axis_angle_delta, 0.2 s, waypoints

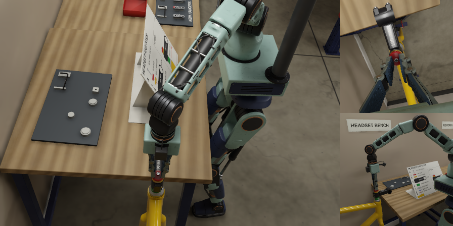R 354 509 196, 0 0 -100, -100 7 0, 16. Base. Camera 427 1128 1167, -9 -65 -75, -100 5 8

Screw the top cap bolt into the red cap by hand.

position: 0.0 0.0 0.0; rotation: 0.00 0.00 1.00 25.2
